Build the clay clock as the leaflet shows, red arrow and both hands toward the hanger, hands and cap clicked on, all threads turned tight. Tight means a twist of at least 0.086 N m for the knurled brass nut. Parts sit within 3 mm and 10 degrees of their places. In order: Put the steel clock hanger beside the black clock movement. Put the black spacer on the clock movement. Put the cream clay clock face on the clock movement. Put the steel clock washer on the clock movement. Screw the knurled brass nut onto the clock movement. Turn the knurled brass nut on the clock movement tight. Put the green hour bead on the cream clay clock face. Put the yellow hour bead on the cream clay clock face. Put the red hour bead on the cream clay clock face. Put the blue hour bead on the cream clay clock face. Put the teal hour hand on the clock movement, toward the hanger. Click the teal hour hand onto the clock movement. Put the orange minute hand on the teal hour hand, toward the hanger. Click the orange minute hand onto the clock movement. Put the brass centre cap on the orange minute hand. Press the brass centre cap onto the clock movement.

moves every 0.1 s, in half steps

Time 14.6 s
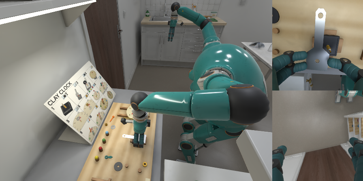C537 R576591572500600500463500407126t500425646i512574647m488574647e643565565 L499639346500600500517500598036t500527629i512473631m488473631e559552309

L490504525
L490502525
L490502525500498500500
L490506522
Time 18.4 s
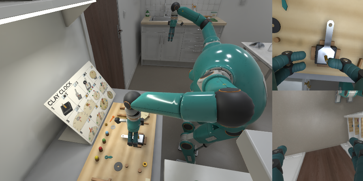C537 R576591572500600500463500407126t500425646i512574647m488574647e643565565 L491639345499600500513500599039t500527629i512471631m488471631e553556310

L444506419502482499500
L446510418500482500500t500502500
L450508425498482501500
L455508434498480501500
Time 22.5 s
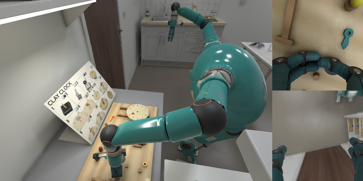C537 R576591572500600500463500407126t500425646i512574647m488574647e643565565 L474654320499600500490500600000t500507629i512496630m488496630e542566311

Lt500498498i500504498m500503498
L501500502t500497497m500504498
L501480502t500503500i500496500m500496500
L501456502500502500500t500515501i500485501m500485501
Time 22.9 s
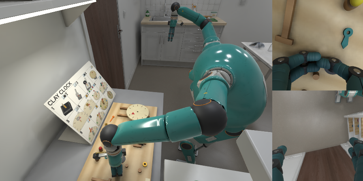C537 R576591572500600500463500407126t500425646i512574647m488574647e643565565 L474653320500600500491500600000t500507628i512497629m488497629e543565311

L502442508500512500500t500519502i500480501m500480501
L505440516500524500500t500520502i500478501m500478501
L508452525500532500500
L510466531499536498500t500506501
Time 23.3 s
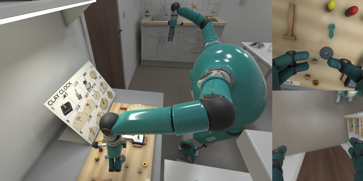C537 R576591572500600500463500407126t500425646i512574647m488574647e643565565 L474642322499600500502500600033t500527630i512477631m488477631e546561311

L510482531501532497500
L508492525502526499500
L504498514500516500500t500500499
L500500504500506500500
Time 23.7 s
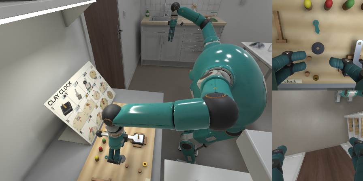C537 R576591572500600500463500407126t500425646i512574647m488574647e643565565 L476638328500600500525500597042t500530631i512471631m488471631e547560311

hold
hold
L500516500
L500532500
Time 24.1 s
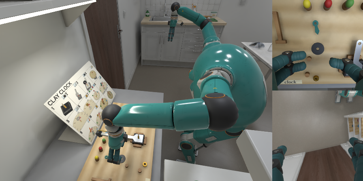C537 R576591572500600500463500407126t500425646i512574647m488574647e643565565 L476639328500600500525500597042t500530630i512471631m488471631e547560311

L502548499
L499558498
L499554498
L500542500
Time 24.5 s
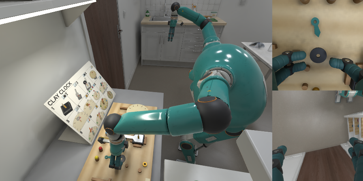C537 R576591572500600500463500407126t500425646i512574647m488574647e643565565 L476651328500600500525500597042t500530630i512471631m488471631e544564311

L500528500
L500516500
hold
hold
Lt500495500i500504500m500504500
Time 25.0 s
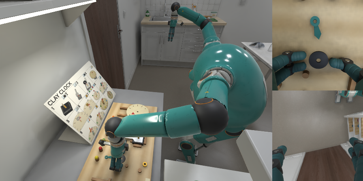C537 R576591572500600500463500407126t500425646i512574647m488574647e643565565 L476654328500600500525500597041t500530629i512472630m488472630e543565312

hold
L501506502t500495500i500505500m500505500
Lt500497500i500505500m500505500
hold
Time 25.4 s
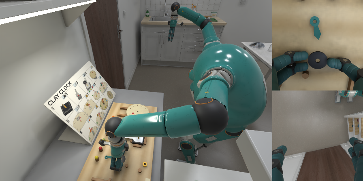C537 R576591572500600500463500407126t500425646i512574647m488574647e643565565 L476654328500600500525500597032t500526629i512476630m488476630e543565312

Lt500498501i500504501m500504501
Lt500502501i500504501m500499501
Lt500502500i500501500
Lt500499499m500501499
Lt500497499i500501499m500502499
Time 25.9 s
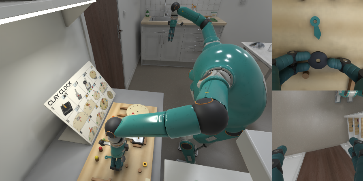C537 R576591572500600500463500407126t500425646i512574647m488574647e643565565 L476654328500600500525500597030t500526629i512479630m488478630e543565311

hold
Lt500496500i500503500m500503500
Lt500496499
Lt500495499i500504499m500504499
Lm500505499
L502504499
L502498499t500494498i500505499
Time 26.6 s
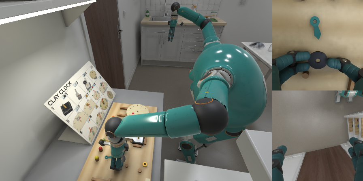C537 R576591572500600500463500407126t500425646i512574647m488574647e643565565 L476654328500600500525500597030t500525629i512479630m488478630e543565312

L503488501
L502468503
L507450508
L526440524
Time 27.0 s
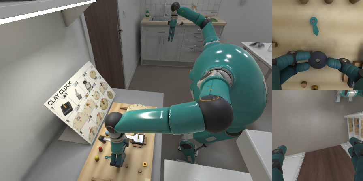C537 R576591572500600500463500407126t500425646i512574647m488574647e643565565 L477648329500600500525500597030t500525629i512479631m488478631e545562311

L549444543
L566462558
L576482566
L573494566
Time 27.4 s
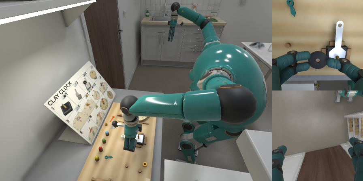C537 R576591572500600500463500407126t500425646i512574647m488574647e643565565 L492639342499600500525500597030t500525629i512479631m488478631e554553311

L566500558
L549502543
L534500529
L517500516
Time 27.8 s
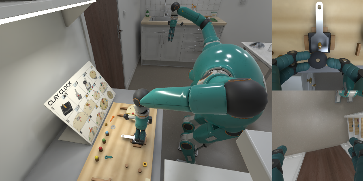C537 R576591572500600500463500407126t500425646i512574647m488574647e643565565 L501639350500600500525500597030t500525629i512479631m488478631e558549311

hold
hold
Li500506497m500506498
L498500501
L489502502
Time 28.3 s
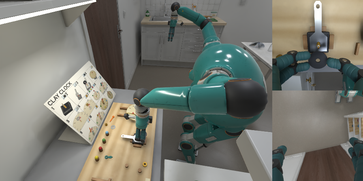C537 R576591572500600500463500407126t500425646i512574647m488574647e643565565 L501639351500600500525500597030t500525630i512479631m488478631e558549311

L480504505
L474506507
L475508506
L485514502
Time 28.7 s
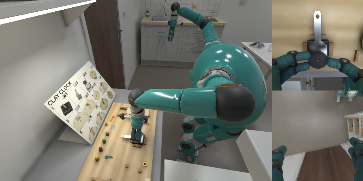C537 R576591572500600500463500407126t500425646i512574647m488574647e643565565 L496641352500600500525500597030t500525630i512479631m488478631e553553311

L496520500
L500518500
L500514500
L500510500
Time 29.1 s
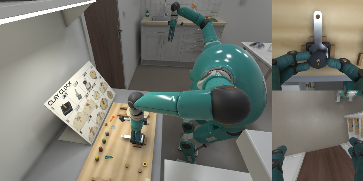C537 R576591572500600500463500407126t500425646i512574647m488574647e643565565 L496644352500600500525500597030t500525630i512479631m488478631e551555311

L500508500
hold
hold
hold
L500512500
